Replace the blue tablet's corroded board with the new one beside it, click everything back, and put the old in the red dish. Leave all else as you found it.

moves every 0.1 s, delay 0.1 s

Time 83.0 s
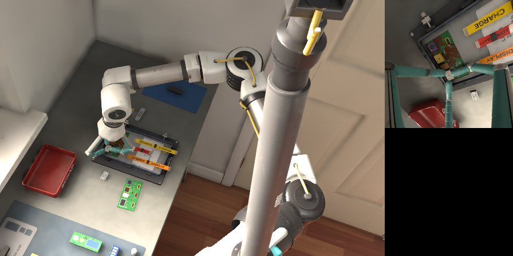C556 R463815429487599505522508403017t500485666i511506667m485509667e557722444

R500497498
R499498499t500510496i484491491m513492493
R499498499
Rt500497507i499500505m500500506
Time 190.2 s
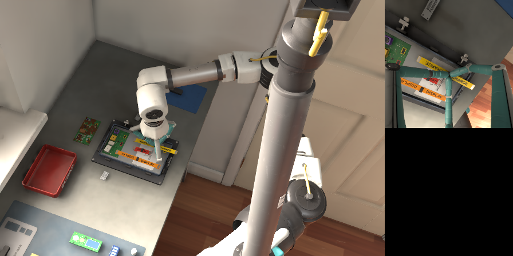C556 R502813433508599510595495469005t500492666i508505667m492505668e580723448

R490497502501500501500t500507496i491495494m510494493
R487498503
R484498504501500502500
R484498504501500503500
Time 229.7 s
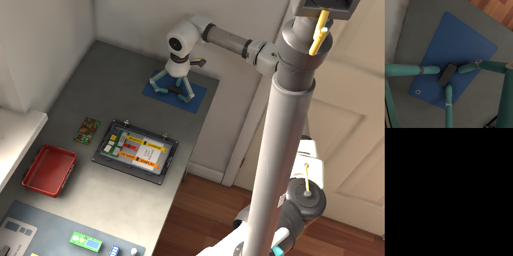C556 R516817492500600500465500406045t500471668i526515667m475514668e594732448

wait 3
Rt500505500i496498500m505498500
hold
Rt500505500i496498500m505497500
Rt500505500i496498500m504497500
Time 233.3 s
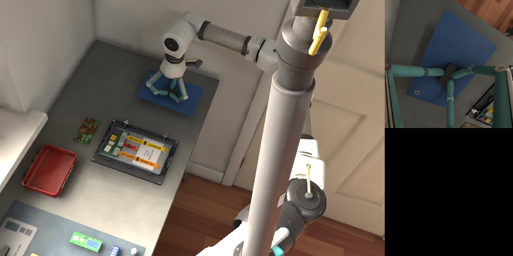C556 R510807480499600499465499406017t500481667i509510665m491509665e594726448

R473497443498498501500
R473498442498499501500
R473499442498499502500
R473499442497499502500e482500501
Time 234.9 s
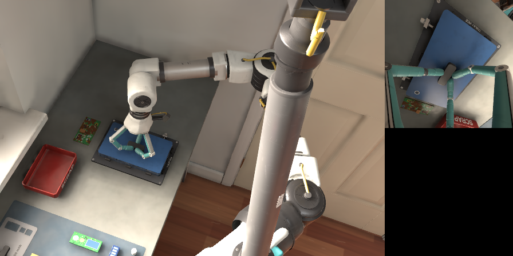C556 R485811427495600493469492405017t500481667i509509665m491509665e576727448

hold
R500501499500501500500
R500503499
R500503499
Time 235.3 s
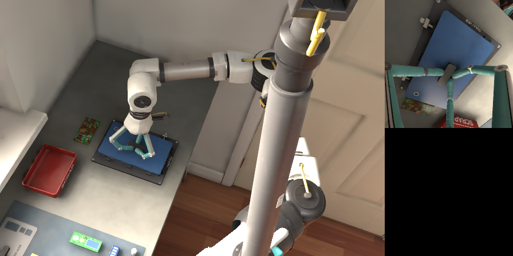C556 R485811427495600493469492405017t500481667i508509666m491509666e576727448

R500503499
R500503499
R500505499
R500509499
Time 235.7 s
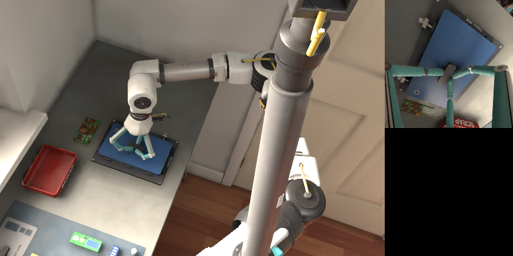C556 R485812427495600493469491405016t500481667i508509666m491509665e576728448

R500514499
R500517499
R500518499t500510496i496492496m504493497
R500517499
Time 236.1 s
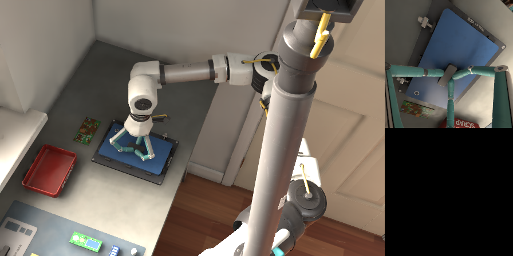C556 R485814428494600493468492405015t500483663i507511665m493511664e576729448

R500514498
R500506497
R500499497
R500495497
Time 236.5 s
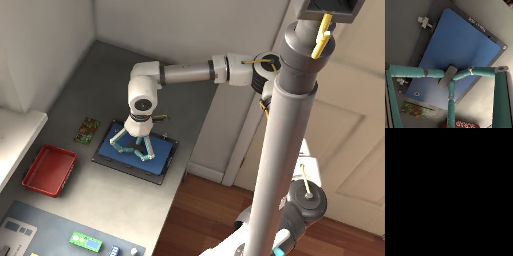C556 R486814428495600494468492405015t500483662i506511664m493511664e576729448

R500493497
hold
hold
hold
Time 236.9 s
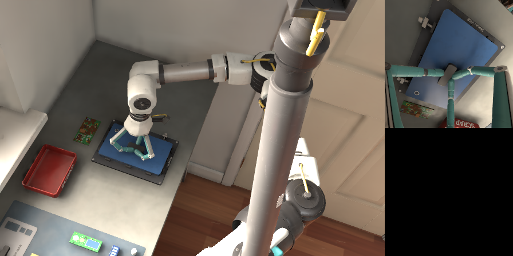C556 R486813428495600493469492405015t500482665i506510666m493510665e576728448

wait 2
Rt500508496i498495497m502495497
Rt500503499i499498499m501498499
Rt500499500i501500500m499500500
Rt500499500i501501500m499501500
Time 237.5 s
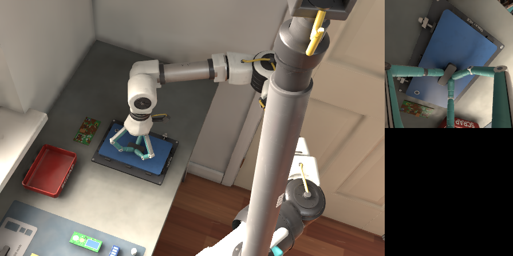C556 R485813428495600493469491405015t500481666i506510665m493510665e576728448

Rt500498499i502501500m498501500
Rt500498499i503502500m497502500
Rt500494500i508503501m493503501
Rt500494501i511503501m490503501
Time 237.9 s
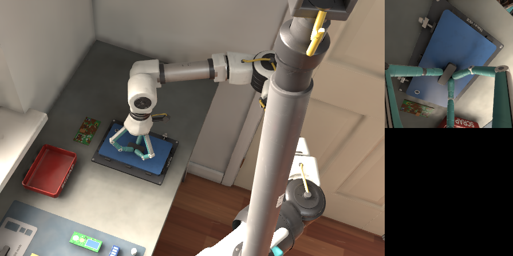C556 R485812427495600493469491405021t500478666i509511666m491511665e576728448

Rt500497501i510501501m491501501
Rt500501501i506500501m494500501
R500498499t500503501i503499501m497499501
R500495499t500502501
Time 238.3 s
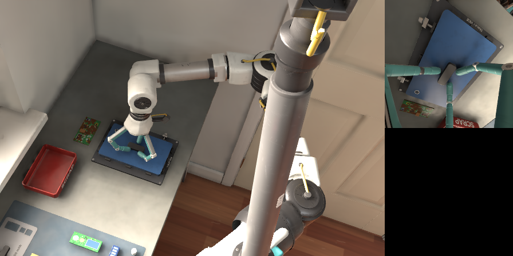C556 R485812427495600493469492405035t500474667i520513667m481513667e576728448

R499490499e499494499
R494485501499500500500
R487483503
R474487509498500500500
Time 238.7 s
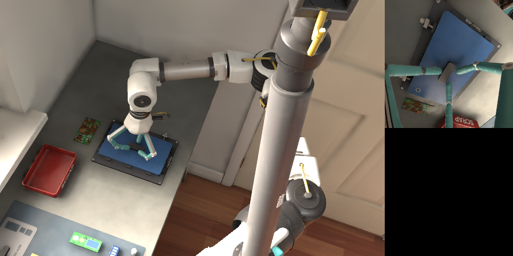C556 R485810428495600492469491405035t500476668i521512667m480512667e576726448

R461493514497500500500
R450497518497500500500
R444499519497500501500
R442499520497500501500
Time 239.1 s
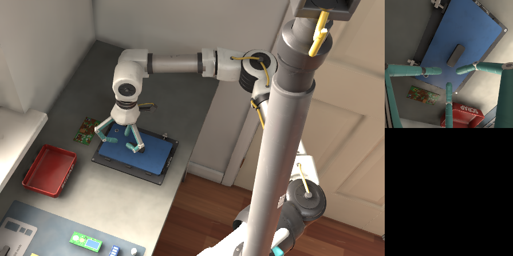C556 R471807433495599488469487406035t500476668i521512667m480512667e561727445

R442500520496500501500
R444502520497500501500
R449505519497500501500
R460507514
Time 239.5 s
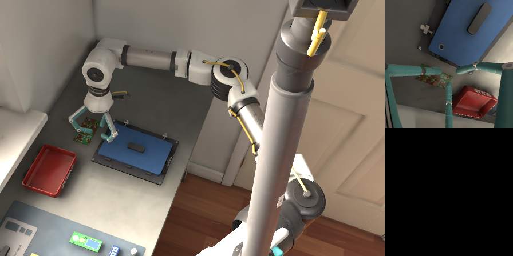C556 R453807439495599483469483406035t500476668i521512667m480512667e545730440

R473508510499500501500
R486506505
hold
hold
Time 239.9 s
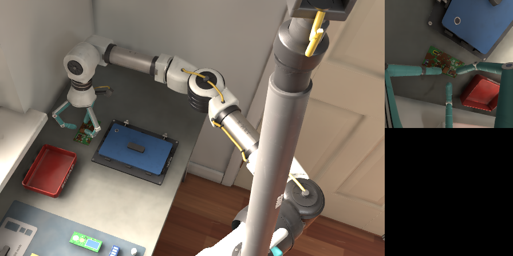C556 R442810443495598481469480407035t500476668i521512667m480512667e532734433

hold
R500500499t500503500i498498500m502498500
R500501499501500500500t500505500i496497500m504497500
R500505499t500505500
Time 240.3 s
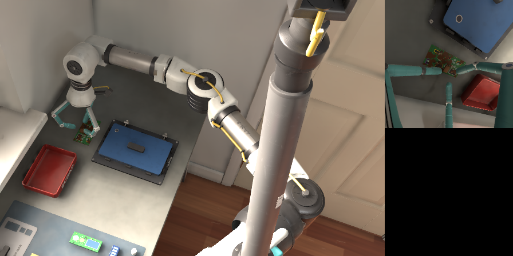C556 R441810443494598481469480407034t500476668i520512667m480512667e532734433

R500508499t500505500i496498500m504498500
R500511499501500500500t500503499i497499499m503499499
R500511499t500502500i498499500m501499500
R501509498
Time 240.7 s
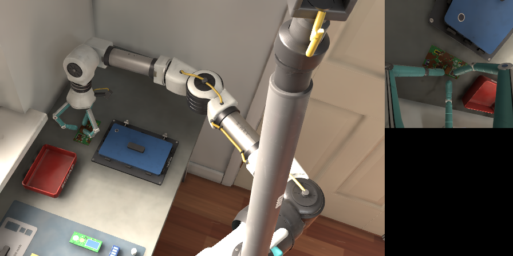C556 R441814444494598482469481407021t500483667i515509667m485509667e532736433

R501507498m500500501
R500504498
R500503499
hold
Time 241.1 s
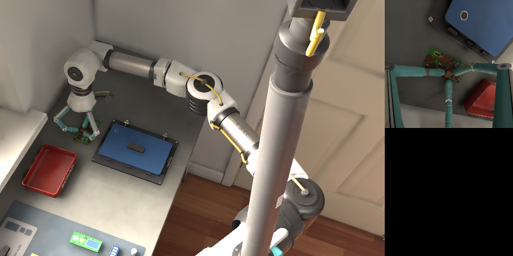C556 R441816443494598482469482407021t500484668i515509667m485509667e532737433

hold
Rt500499500
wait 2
Rt500504501i496498500m504497500
hold
Rt500504501i496497500m504497500
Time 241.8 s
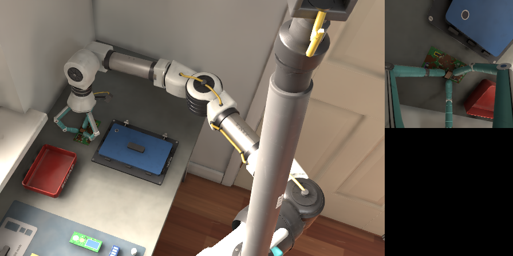C556 R441817443494598483469482407016t500486667i513508667m487507668e532738432

Rt500505500i501500500m501500500
Rt500502499i498499499m502499499
Rt500504497i494497497m506497497
R500499498
hold
R500497498t500501500
R500496499t500502499i494497497
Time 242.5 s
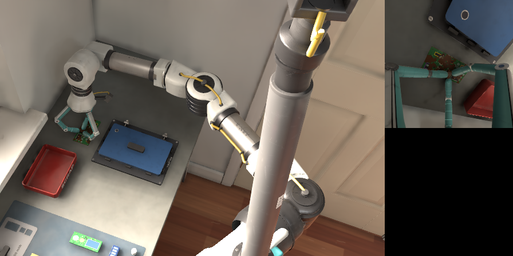C556 R441817443494598482469482407012t500491665i513507668m488506668e532737432

R500493499m507497496
R500491499t500503499i493496496
R501489498t500504498i492496495m508496495
R501490498i491496495
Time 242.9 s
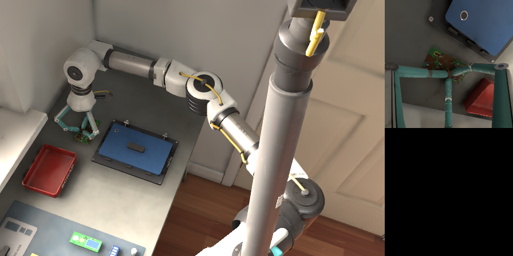C556 R441815443494598482469482407011t500490666i513506668m488506667e532736433

R501492498t500506496i490496494m509496495
R500495499i490495494m510495495
Rt500507496i489495494
Rm510495494
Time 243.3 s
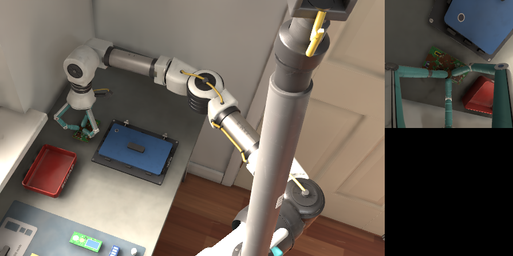C556 R441813443494598482469482407011t500491666i513506668m488506667e532735433

hold
hold
R500494498
R500488497500498500500
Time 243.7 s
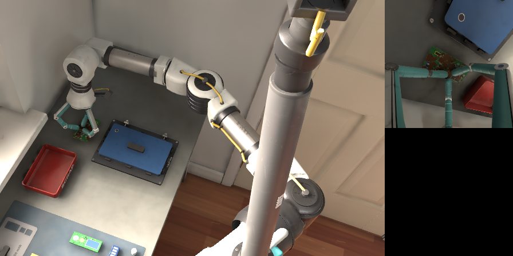C556 R441813443494598482469482407011t500491666i513507668m488506667e532735433

R499480495502492501500
R498476492504483503500
R496479488506471505500
R494486484508461506500
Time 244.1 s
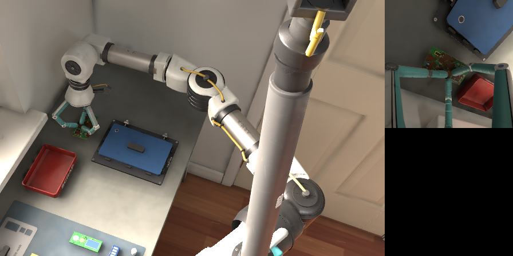C556 R441806442494599484482484403011t500491666i513507668m488506667e532732433

R493493482509455506500
R492496481510452506500
R492498480510451506500
R493499480511450505500
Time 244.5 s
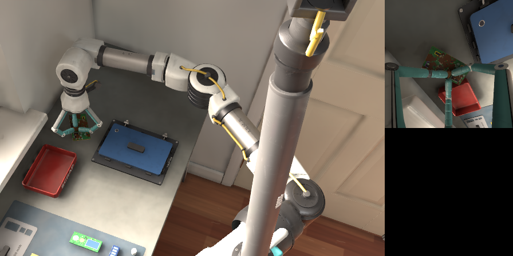C556 R438804436493599493542496409011t500491666i513507668m488506667e532729433

R492499480511450503500
R492499480511450502500
R492499480511450501500e492493494
R493499480512450500500
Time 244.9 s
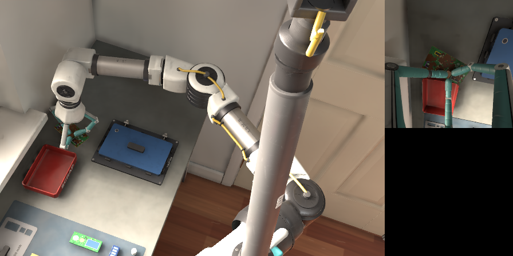C556 R435804431492600500582507444011t500491666i513507668m488506667e531728432

R492498481512450499500
R493499480512451498500
R492499481512451497500
R492499480512451496500
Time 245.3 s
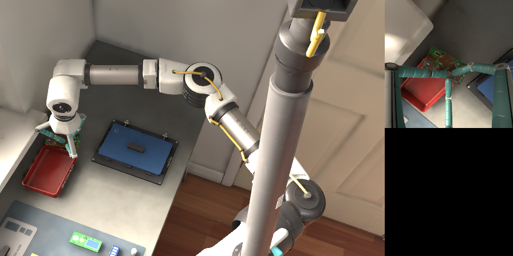C556 R432804425490599510599509509011t500491666i513507668m488506667e528724429

R492498480512451495500t500507495m510495495
R492499481512451494500
R493499480513451492500
R493499481513451491500
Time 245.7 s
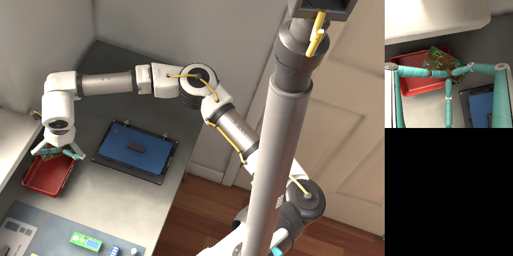C556 R429804419488598518577497564011t500491665i513507668m488506667e524722426

R492498480513451490500
R492499481513452490500
R493499481513454489500
R493499482512458489500
